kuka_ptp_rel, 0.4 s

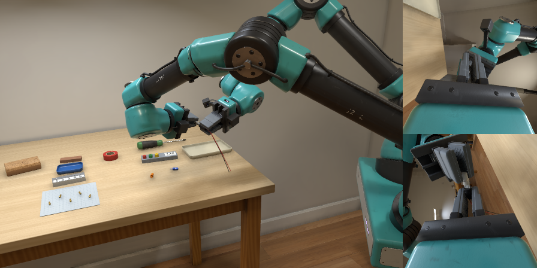R joints -7 40 109 110 38 96, 608 24 184, 51 81 -30, 10 -40 -91, 12. L joints -6 56 66 54 89 -46, 663 13 200, -39 -90 -21, -36 -6 93, 9. Camera 299 997 535, 30 -89 -34, -95 -31 -3

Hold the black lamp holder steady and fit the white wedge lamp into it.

R: GRIP(0.5)
L: PTP_REL {A1 0.28, A2 -0.40, A3 1.26, A4 -0.15, A5 -0.32, A6 -0.83}
L: GRIP(0.4)
